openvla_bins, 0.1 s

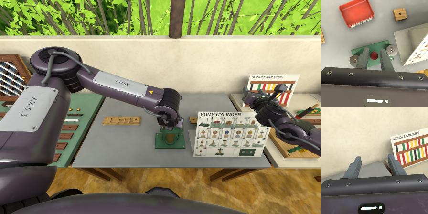R 478 -85 555, 34 -57 75, 94 25 -23, 61. L 64 84 579, 18 23 96, 94 25 -24, 26. Base. Camera 711, 0 -67 -74

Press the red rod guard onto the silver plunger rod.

128 128 128 128 128 128 142 128 128 128 128 128 128 73 128 128 128
